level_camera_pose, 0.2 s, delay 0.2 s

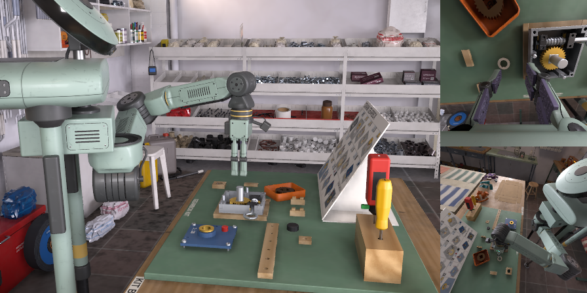R 59 391 1372, 0 100 -1, -23 -1 -97, 46. Base. Camera 502, 0 23 97, 100 1 0
R515598593500600499477499403046 B500500500

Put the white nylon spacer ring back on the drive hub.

R515606600500600500475500403046
